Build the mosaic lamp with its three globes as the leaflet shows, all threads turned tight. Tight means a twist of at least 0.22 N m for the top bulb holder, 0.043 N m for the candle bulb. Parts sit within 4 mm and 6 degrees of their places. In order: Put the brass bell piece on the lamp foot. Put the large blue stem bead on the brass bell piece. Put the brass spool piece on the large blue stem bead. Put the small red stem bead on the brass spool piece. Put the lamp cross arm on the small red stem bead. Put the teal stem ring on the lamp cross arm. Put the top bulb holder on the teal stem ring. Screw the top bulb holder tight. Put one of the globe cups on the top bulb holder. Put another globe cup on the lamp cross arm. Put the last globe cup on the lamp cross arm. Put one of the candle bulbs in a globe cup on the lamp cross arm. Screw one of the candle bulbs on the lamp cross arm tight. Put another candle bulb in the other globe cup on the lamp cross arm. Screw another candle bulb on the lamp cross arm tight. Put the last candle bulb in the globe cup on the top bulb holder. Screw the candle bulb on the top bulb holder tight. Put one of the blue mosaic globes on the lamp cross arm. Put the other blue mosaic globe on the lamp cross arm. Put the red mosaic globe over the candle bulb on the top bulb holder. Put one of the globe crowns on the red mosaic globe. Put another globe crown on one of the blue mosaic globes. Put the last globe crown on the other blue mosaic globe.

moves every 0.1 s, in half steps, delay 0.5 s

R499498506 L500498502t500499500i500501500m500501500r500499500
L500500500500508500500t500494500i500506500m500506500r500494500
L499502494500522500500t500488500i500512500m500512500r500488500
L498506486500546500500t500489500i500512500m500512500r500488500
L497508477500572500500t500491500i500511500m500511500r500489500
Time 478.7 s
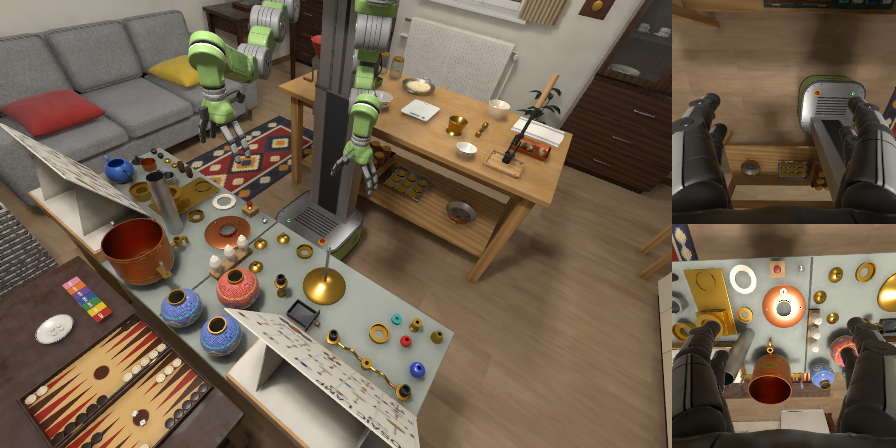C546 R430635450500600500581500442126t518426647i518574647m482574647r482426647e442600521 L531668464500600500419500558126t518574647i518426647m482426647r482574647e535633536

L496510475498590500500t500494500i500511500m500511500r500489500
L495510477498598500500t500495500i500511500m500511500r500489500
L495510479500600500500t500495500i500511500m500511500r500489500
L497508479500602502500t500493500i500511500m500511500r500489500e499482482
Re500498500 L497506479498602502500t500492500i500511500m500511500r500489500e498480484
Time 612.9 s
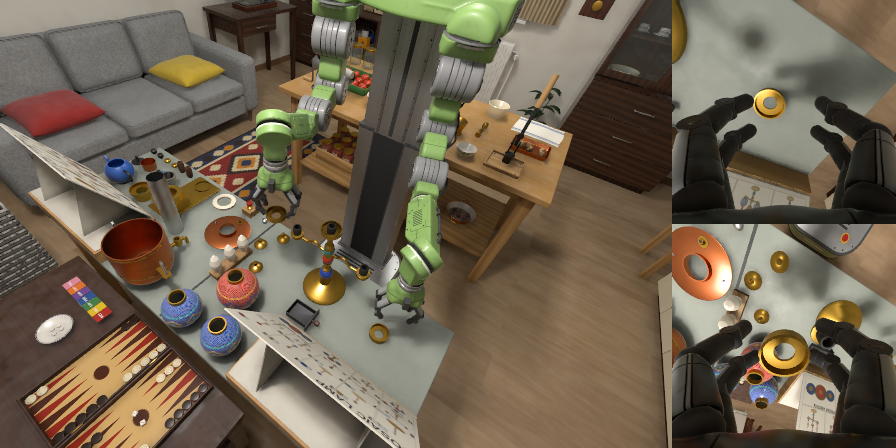C546 R467659416500600500599500487064t518460646i518540646m482534646r482466646e491620486 L557698354501600502596500473062t518539646i518461646m482461646r482539646e576632427

R428524602502510500500m500496500r500504500
R434524605500510502500m500497500r500503500
R439522608500512502500m500498500r500502500
R443524613502512500500m500499500r500501500
R447524613502510500500m500499500r500501500e503504535 Le498502498
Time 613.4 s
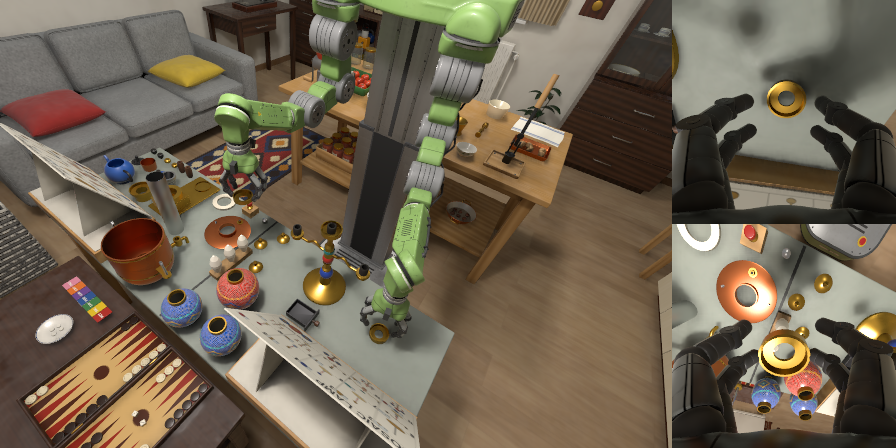C546 R444662434500600500598500480064t518460646i518540646m482534646r482465646e487623494 L552703352501600500592499461062t518539646i518461646m482461646r482539646e574633426

R450524616502510500500m500501500r500499500
R454524618502512502500m500502500
R458524619502512502500m500502500r500498500
R462522620502510502500m500503500r500497500
R468522621502510500500m500503500r500497500
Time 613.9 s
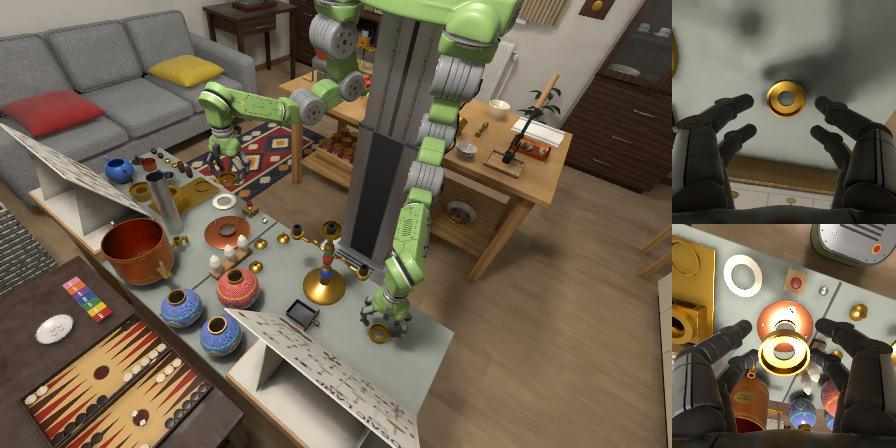C546 R426668461500600499596500470064t518460646i518540646m482535646r482464646e486626506 L552703352500600500592499461062t518539646i518461646m482461646r482539646e574633426

R476522622502510500500m500503500r500497500
R481518625502510500500
R494514620502508500500
R508510610502508500500
R526504597502506500500
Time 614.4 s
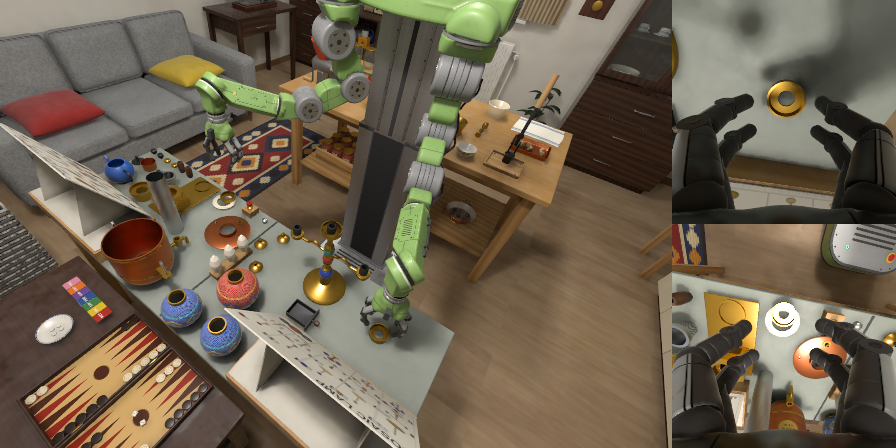C546 R413675495500600499592500461064t518460646i518540646m482538646r482462647e486629515 L552703352500600500592499461062t518539646i518461646m482461646r482539646e574633426

R544494581502506500500
R562486562e548508503
R577480542502504500500e559514495 Le500496498
R575480525502504500500
R561482511
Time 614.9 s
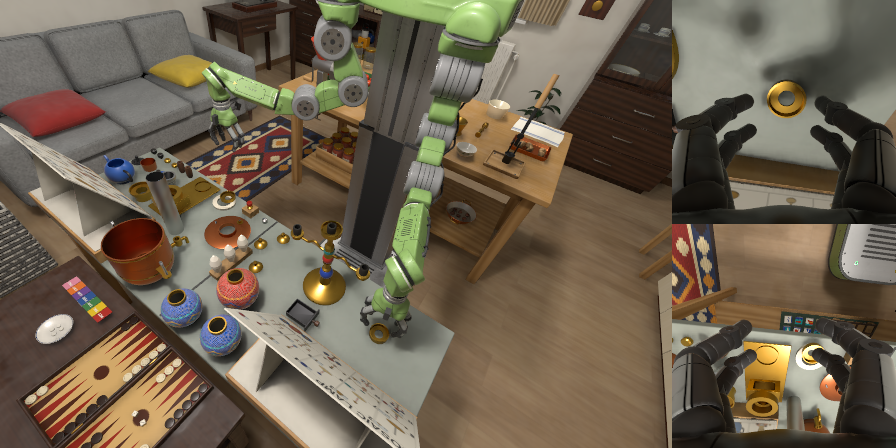C546 R410679523500600499589499454064t518460646i518540646m482540646r482460646e486629520 L552703352500600500592499461062t518539646i518461646m482461646r482539646e574633426

R540490502500502498500e527500492
R518494499e510502498
Re498500500
R500500502
hold
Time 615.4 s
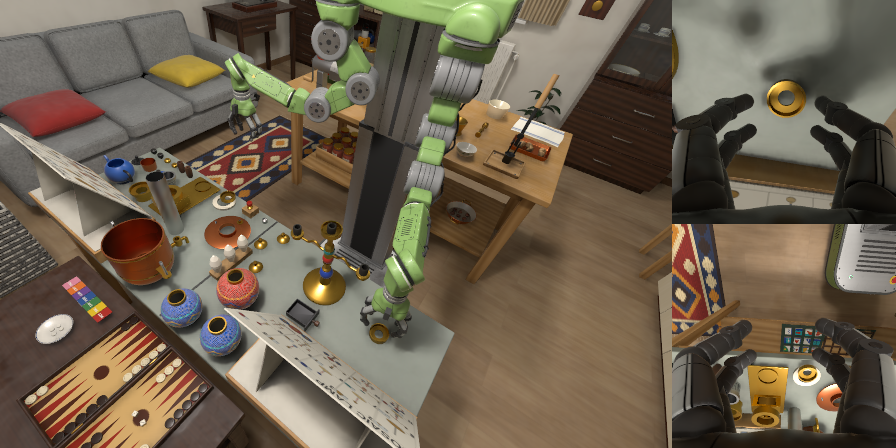C546 R425676538499600500587501450065t518460646i518540646m482540646r482460646e499631520 L552703352501600499592499461062t518539646i518461646m482461646r482539646e574633426

hold
hold
R502500500 L504500499
R502500500
hold
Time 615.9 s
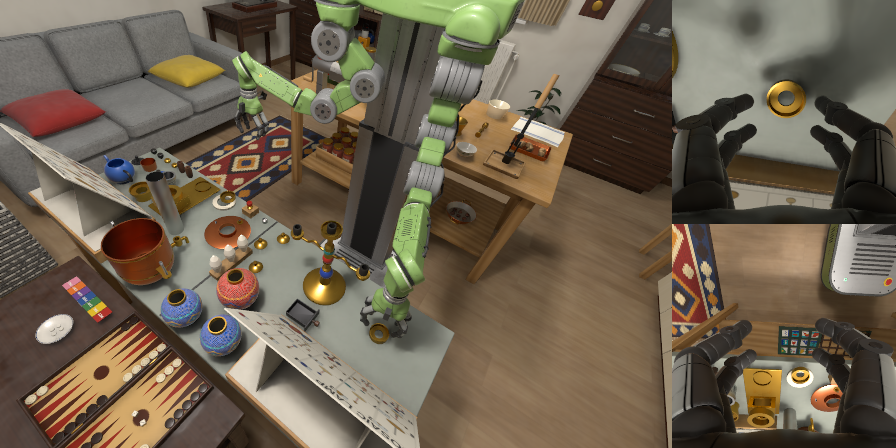C546 R430674538500600500586500450065t518460646i518540646m482540646r482460646e503631519 L552703352501600500592499461062t518539646i518461646m482461646r482539646e574633426

L502498502
hold
L502502502
L502518500
L502534500
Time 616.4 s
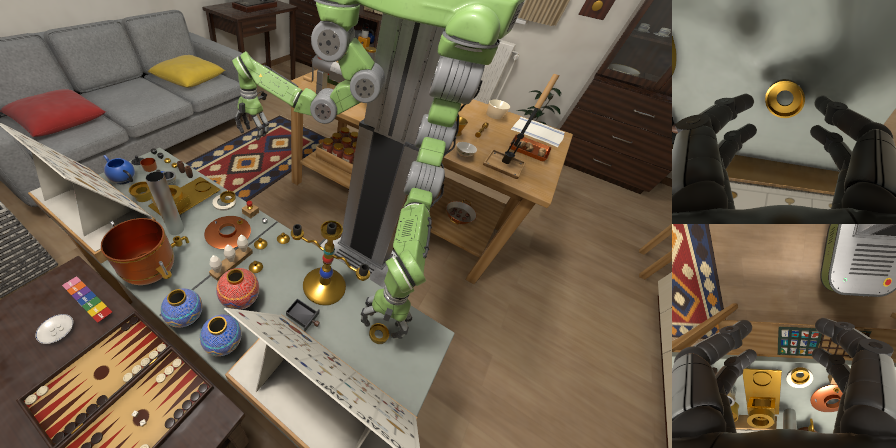C546 R431674538500600500586500450065t518460646i518540646m482540646r482460646e503631519 L552703352500600500592499461062t518539646i518461646m482461646r482539646e574633425

L502546500502500502500
L502548500
L502544500
L502532502t500497500i500503500m500503500r500497500
L500518502t500492500i500508500m500508500r500492500
Lt500488500i500512500m500512500r500488500
Lt500489500i500512500m500512500r500488500
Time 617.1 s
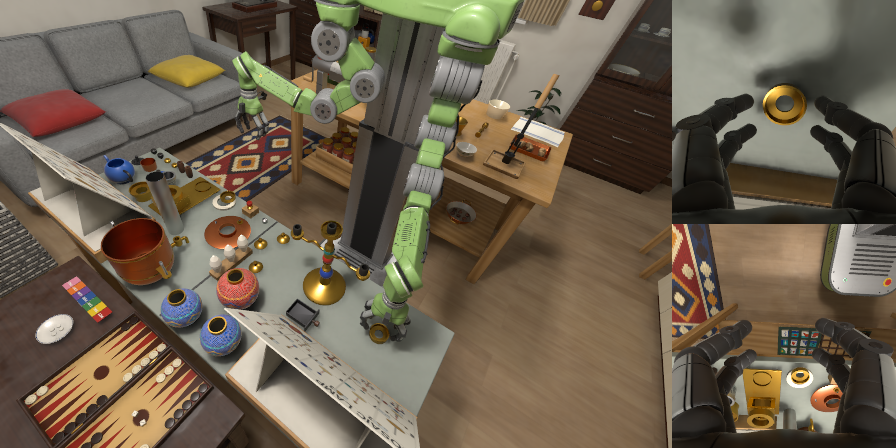C546 R431674538500600500586500450065t518460646i518540646m482540646r482460646e503631519 L552709352500600500592500461062t518539646i518461646m482461646r482539646e574635424

Lt500497499i500505499m500505499r500494499
L502500500t500494498i500510497m500512497r500489497
Lt500488496i500517494m500520494r500481494
Li500518495m500520494r500480494
Lt500488497
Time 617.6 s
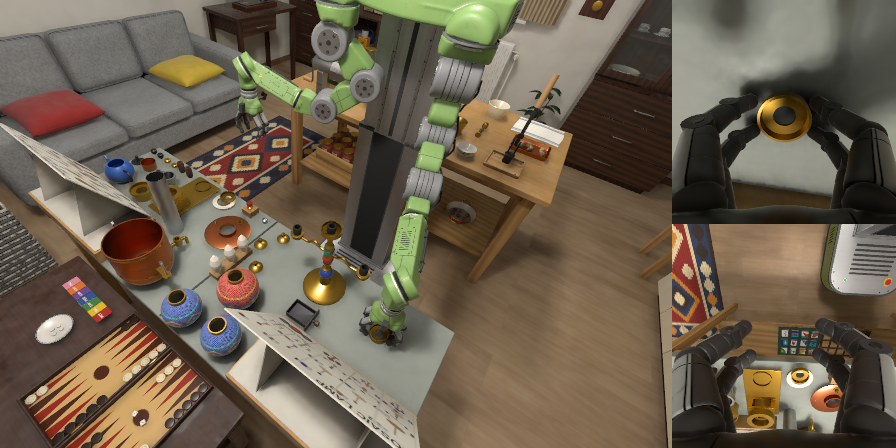C546 R431674538500600500586500450065t518460646i518540646m482540646r482460646e503631519 L553717351500600501592501461048t518532646i518467647m482467647r482533647e574637423

L502496502i500516496r500481495
L502490502
L504480501
L515468494
L530458490
Re500502500 L549440483e517474492
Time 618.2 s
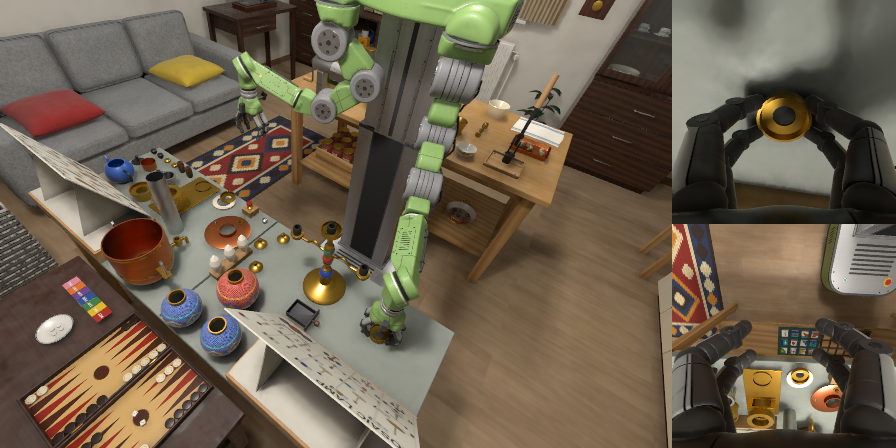C546 R431674538500600500586500450065t518460646i518540646m482540646r482460646e503631519 L553717351500600500592501461040t519528646i518472646m482471646r482530646e574637423

L568424478500498500500
L581410472500484500500
L589408471500468498500
L592406469500454498500
L593408472502446498500
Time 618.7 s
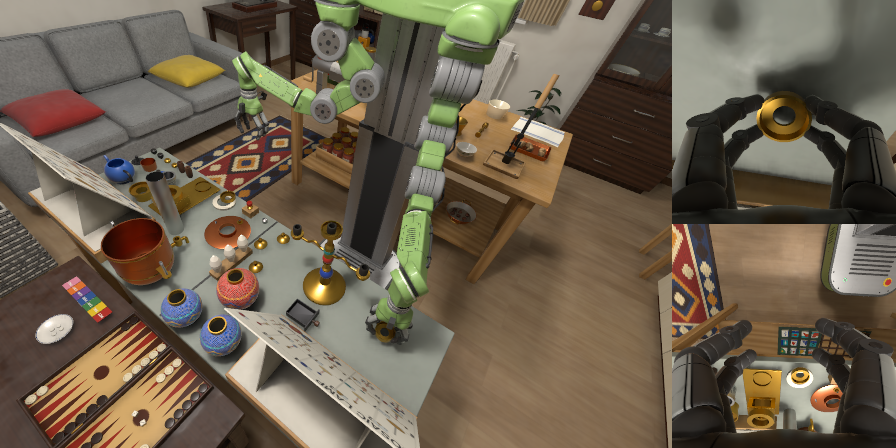C546 R431674538500600500586500450065t518460646i518540646m482540646r482460646e503631519 L559708349499600500592501461040t519528646i518472646m482471646r482530646e576634424

L595410472502442498500
L597410472500442498500
L595408472500446498500
L593408474500456500500
L587410475500472500500
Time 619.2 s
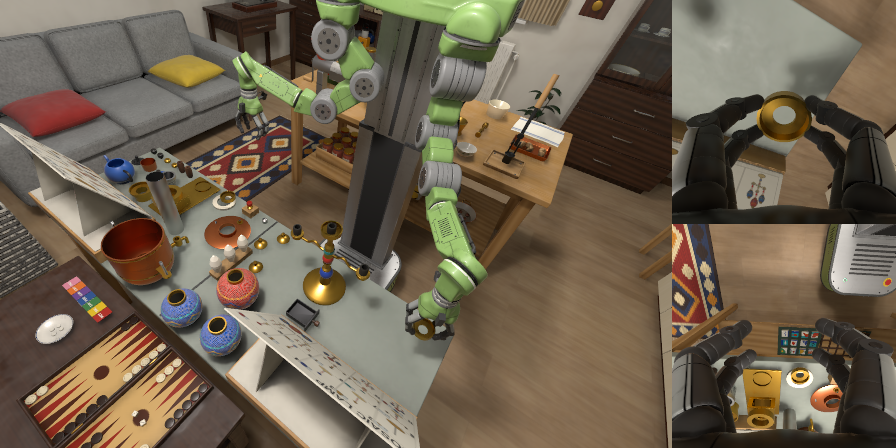C546 R431674538500600500586500450065t518460646i518540646m482540646r482460646e503631519 L581685342499600500600501490040t519528646i518472646m482471646r482530646e584626419

L578420477500488498500
L561436483500496498500
L542456490
L521476497
Le503482496
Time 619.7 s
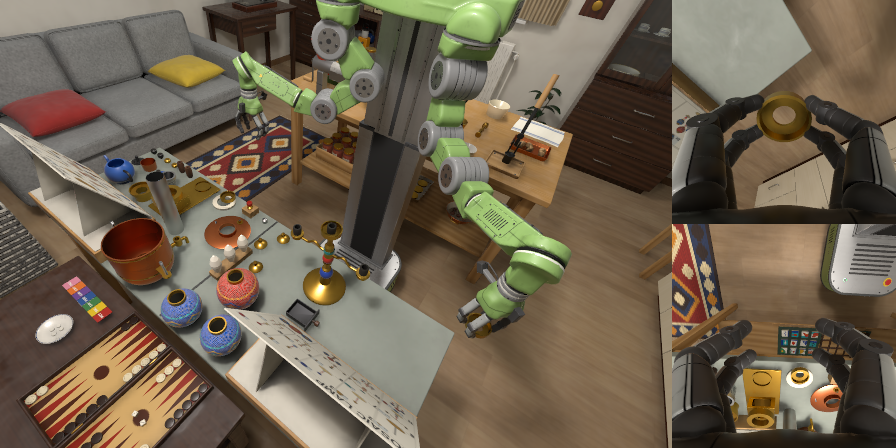C546 R431674538500600500586500450065t518460646i518540646m482540646r482460646e503631519 L603664335499600500595501530040t519528646i518472646m482471646r482530646e592616412

hold
hold
hold
L500498502 B501495500
B502486500
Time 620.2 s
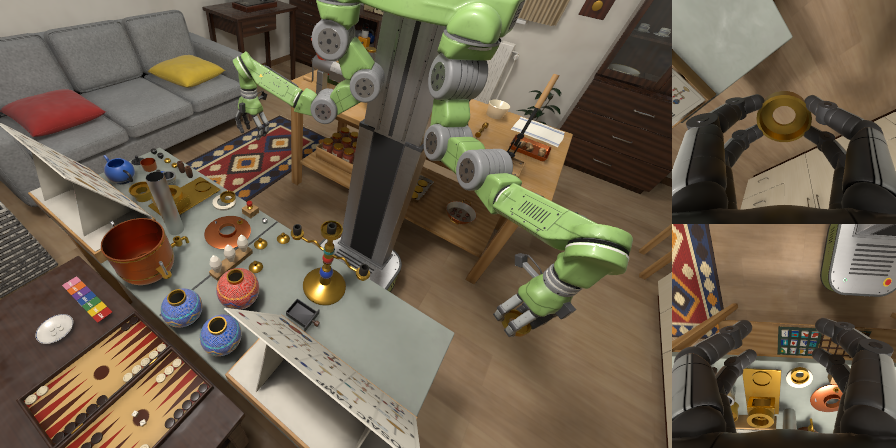C546 R431674537500600500586500450065t518460646i518540646m482540646r482460646e503631519 L615652332500600500594500533040t519528646i518472646m482471646r482530646e598605405

B503475501
B504464501
B505455501
B506447500
B506441500
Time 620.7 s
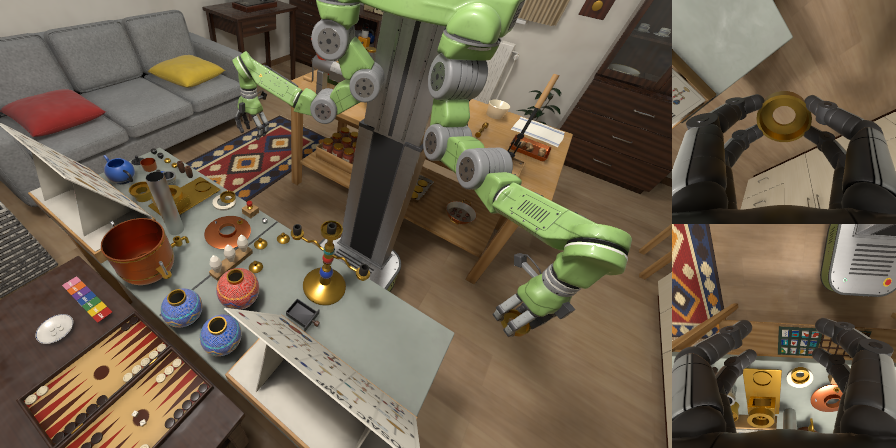C546 R430674538499600500586501450065t518460646i518540646m482540646r482460646e502631519 L614652332500600500594500533040t519528646i518472646m482471646r482530646e598605406

B507436501
B508433502
B508431501
B507431501
B507433501
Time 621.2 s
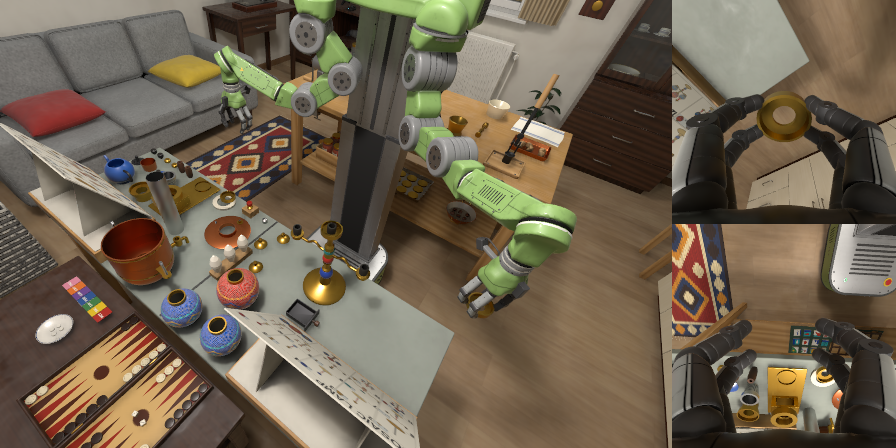C546 R410674548500600500586500450065t518460646i518540646m482540646r482460646e484631529 L594652343500600500594500533040t519528646i518472646m482471646r482529646e580605415

B507437501
B507442501
R504498501 B506449501
B505457501
B504467500
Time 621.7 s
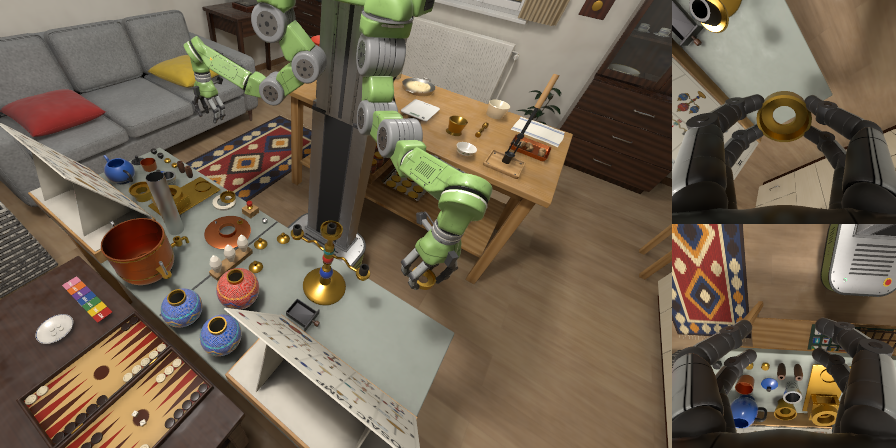C546 R375675566500600500587500450065t518460646i518540646m482540646r482460646e448631548 L561652361500600500594500534040t519528646i518472646m482471646r482530646e544605435

B503477500
B501487500
hold
hold
hold
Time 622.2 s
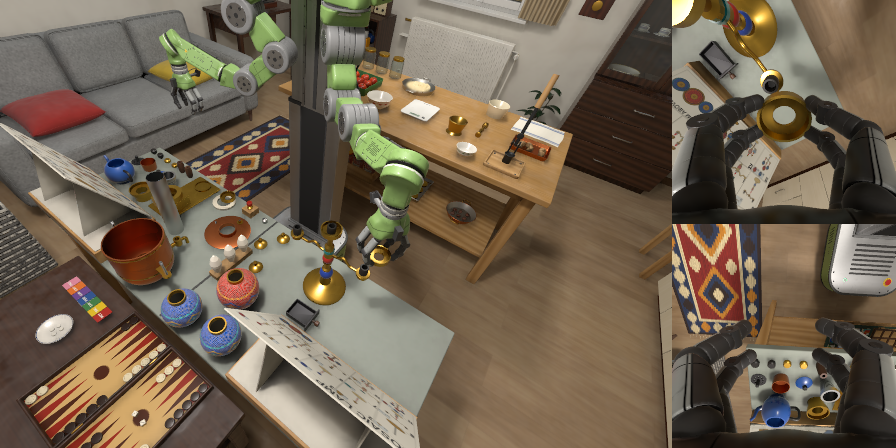C546 R354675577500600500587500451065t518460646i518540646m482540646r482460646e428631558 L540651373501600500594499534040t519528646i518472646m482471646r482529646e525605445

Lt499489497i501516496m501519495r501481494
Li501516496m501519495r501481494
Li501516496m501519495r501481494
Li501516496m501519495r501481495
Li501516496m501519495r501481495
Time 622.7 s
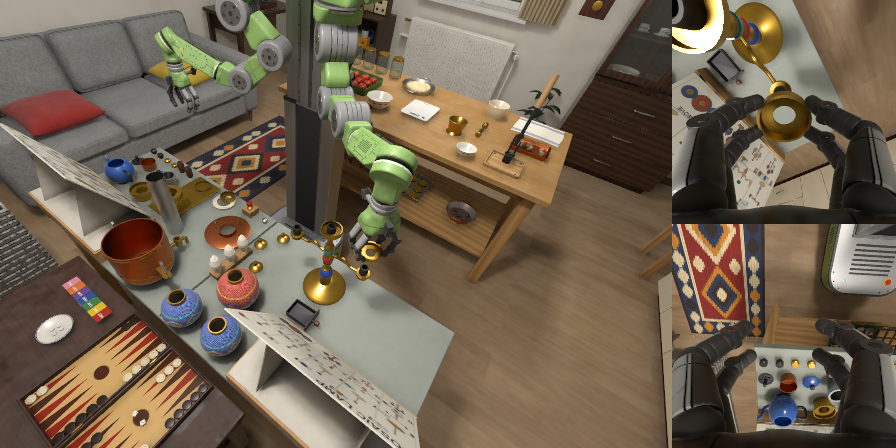C546 R351674579500600500587500451065t518460646i518540646m482540646r482460646e423631561 L537652375500600500594500534040t519528646i518472646m482471646r482529646e519605448

Li501516496m501519495r501481495
Li501516496m501519495r501481495
Li501516496m501519495r501481495
R500504502 L500500502i501516496m501519495r501481495
R499508504e500506500 L499504504i501516496m501519495r501481495e500506500
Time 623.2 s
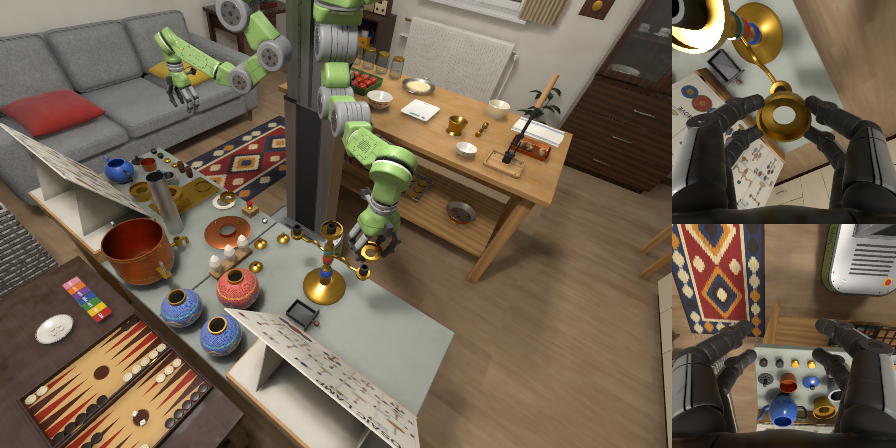C546 R350674579500600500587500451065t518460646i518540646m482540646r482460646e423631561 L536652375500600500594500534040t518528646i518472646m482470646r482529646e519605448

Re500508500 Li501516496m501519495r501481495
R500502502 L499500504i501516496m501519495r501481495
Li501516496m501519495r501481495
Li501516496m501519495r501481495
Li501516496m501519495r501481495
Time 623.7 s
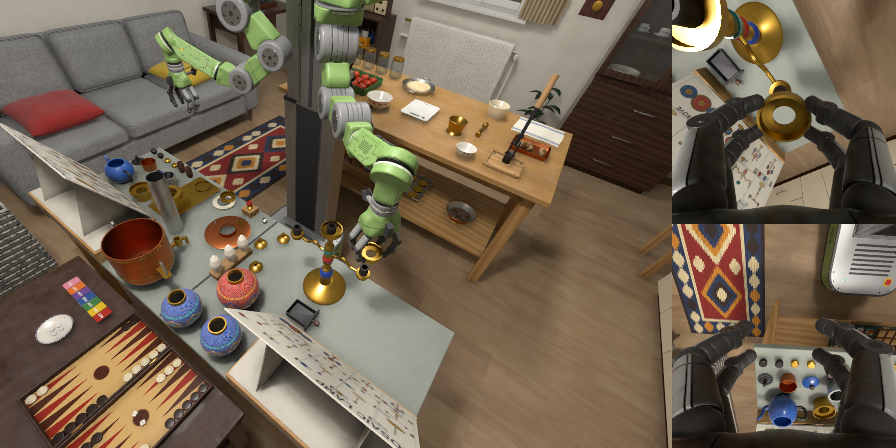C546 R351675579500600500587500451065t518460646i518540646m482540646r482460646e423631561 L536652374500600500594500534040t518528646i518472646m482470646r482529646e519605448

L500498502i501516496m501519495r501481495
L498508502i501516496m501519495r501481495
L496522501i501516496m501519495r501481495
L494536501500502500500i501516496m501519495r501481495
L492542499i501516496m501519495r501481495
L494534499i501516496m501519495r501481495
Li501516496m501519495r501481495
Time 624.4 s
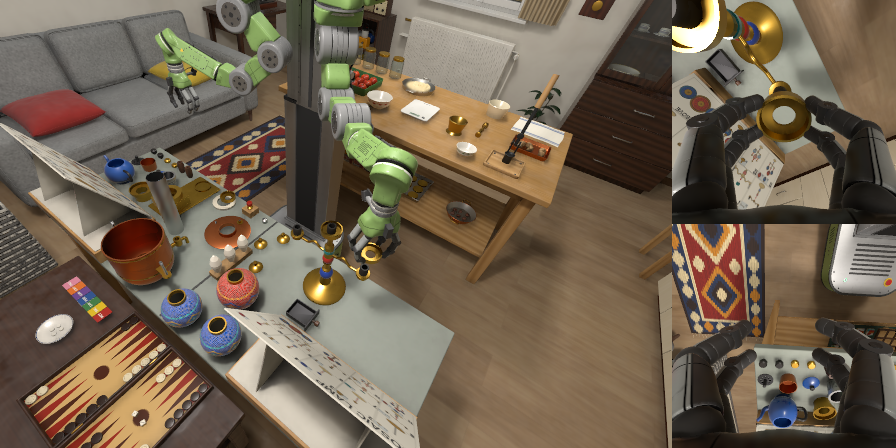C546 R351675579500600500587500451065t518460646i518540646m482540646r482460646e423632561 L536653375500600500594500534040t518528646i518472646m482470646r482529646e519606448

Li501516496m501519495r501481495
Li501516496m501519495r501481495
Li501516496m501519495r501481495
L500498502i501516496m501519495r501481495
L500502502i501516496m501519495r501481495
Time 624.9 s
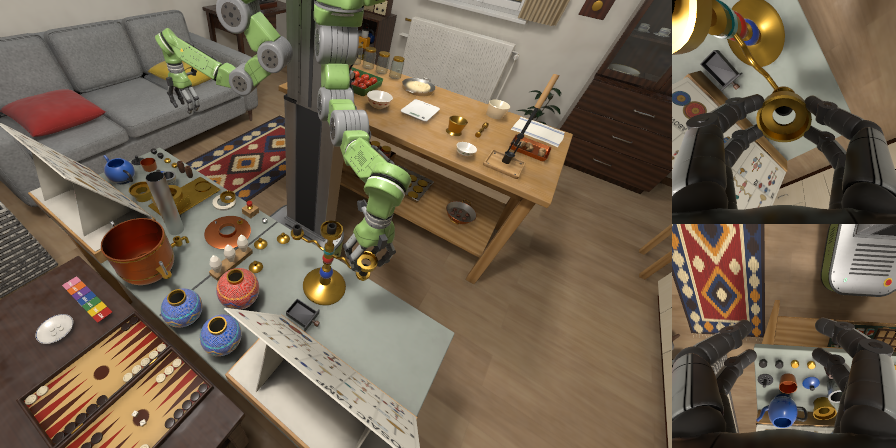C546 R351675579500600500587500451065t518460646i518540646m482540646r482460646e423632561 L535662374500600500594500533040t518528646i518472646m482470646r482529646e519611448

L500510502500502502500i501516496m501519495r501481495
L499520504i501516496m501519495r501481495
L499524504500500502500i501516496m501519495r501481495
L499524504i501516496m501519495r501481495
L500522502i501516496m501519495r501481495
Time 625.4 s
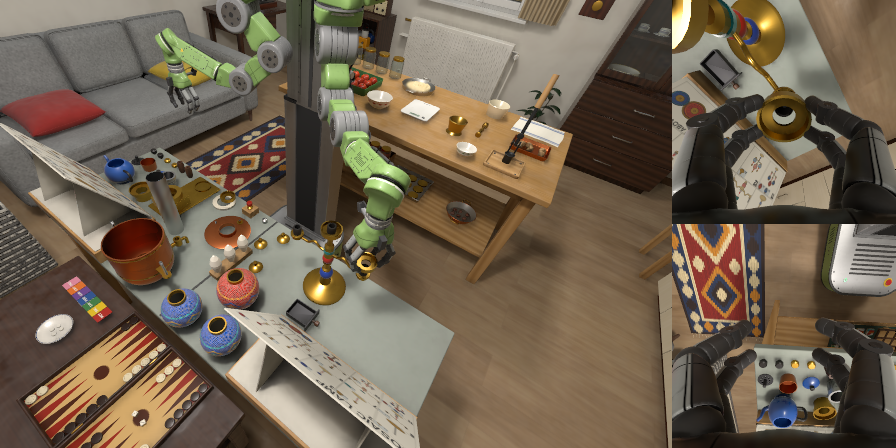C546 R351675579500600500587500451065t518460646i518540646m482540646r482460646e423632561 L535662374500600500594500533040t518528646i518472646m482470646r482529646e519611448

L500520502i501516496m501519495r501481495
L500518502i501516496m501519495r501481495
L500514502i501516496m501519495r501481495
L500508502i501516496m501519495r501481495
Li501516496m501519495r501481495
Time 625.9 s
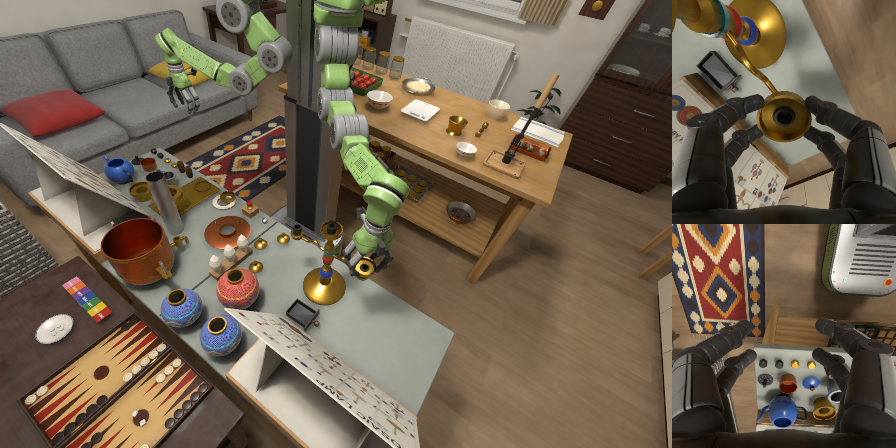C546 R351675579500600500587500451065t518460646i518540646m482540646r482460646e423632561 L535669374499600500594501533040t518528646i518472646m482470646r482529646e519615449

Li501516496m501519495r501481495
Li501516496m501519495r501481495
Li501516496m501519495r501481495
Li501516496m501519495r501481495
L497498504i501516496m501519495r501481495
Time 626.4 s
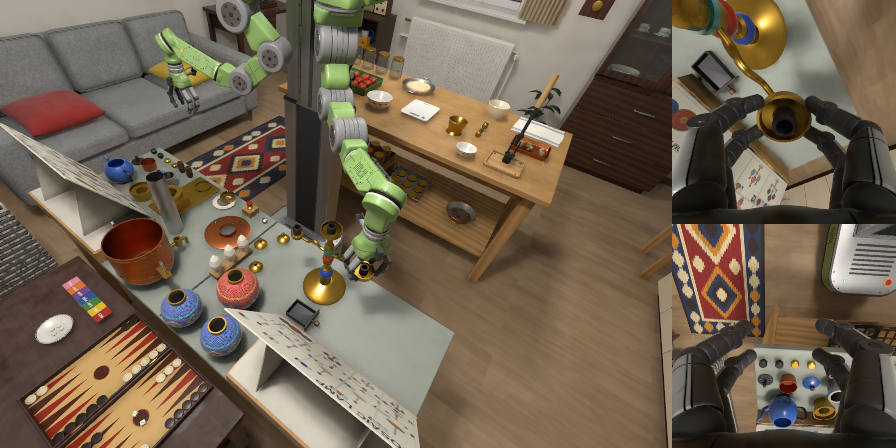C546 R351675579500600500587500451065t518460646i518540646m482540646r482460646e423632561 L535672374499600500594501533040t518528646i518472646m482470646r482529646e519616449

Li501516496m501519495r501481495
L497498504i501516496m501519495r501481495
Li501516496m501519495r501481495
Li501516496m501519495r501481495
Li501514497m501517496r501483496
Lt500495499i501506499m501508499r501492499
Lt500501500i500499500m500500501r500500501
Lt500501500m500499500r500501500
L499496504t500499500i500501500m500501500r500499500
L499486504t500499500i500500499m500500499r500499499
L498468502500502500500t500502500i500498500m500498500r500501500
L490452499500508500500t500509500i500490500m500492499r500508499
L479444493500514500500t500511500i500489501m500490500r500509500
L457450488500522500500t500507500i500493500m500494500r500507500
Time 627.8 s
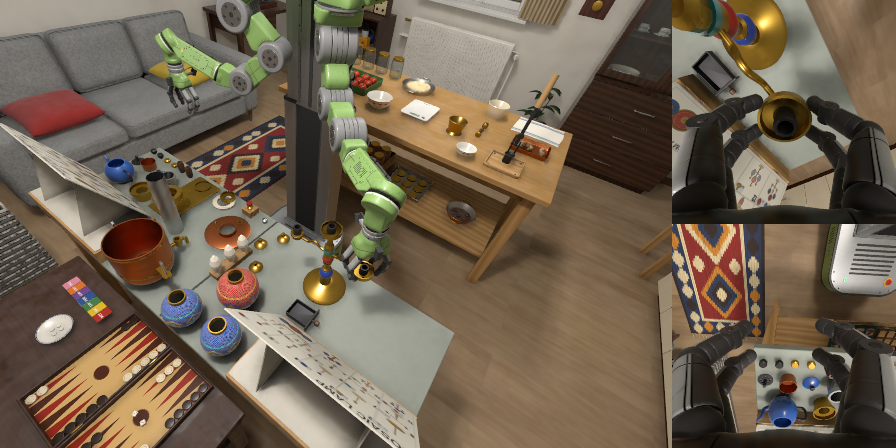C546 R351675579500600500587500451065t518460646i518540646m482540646r482460646e423632561 L535672374499600500594501533044t519530646i518471646m482469647r482532647e519617449

L436460482500528500500t500502500i500497500r500502500
L414474481500538500500
L393488484500548500500
Re500502500 L381502498500558500500e445490500
L376514516500566500500
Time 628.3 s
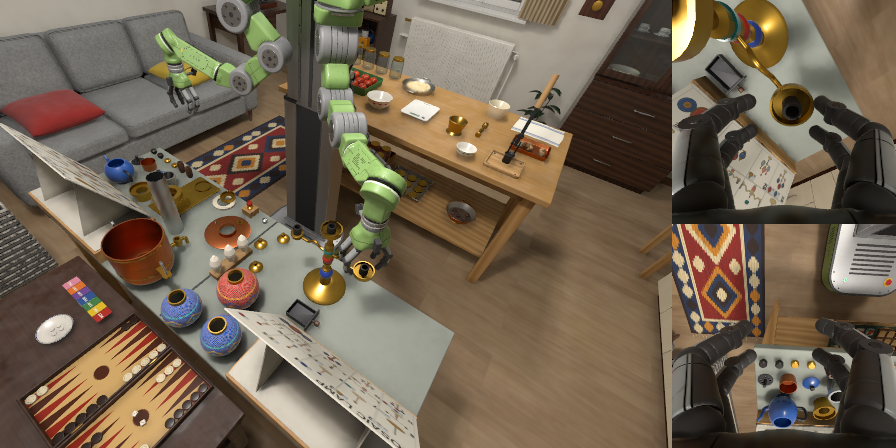C546 R351675579500600500587500450065t518460646i518540646m482540646r482460646e423632561 L532662373499600500597501526062t519539646i518462646m482461646r482539646e518612448

L383526537500570500500
L393534555498572500500
L402538570498574502500
L411540582500574502500
L420542589502574500500
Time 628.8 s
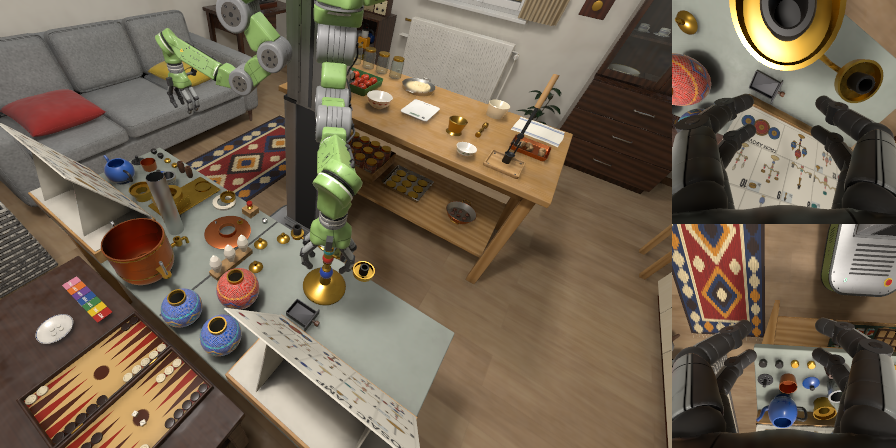C546 R350675579500600500587500451065t518460646i518540646m482540646r482460646e423632561 L506659369500600501599500484063t519540646i518461646m482460646r482540646e508607445

L425542594502572500500
L429542597502568500500
L431540599502566500500e493538572
L435540599500562500500e498542570
Re500494500 L436540602502556502500e502538567
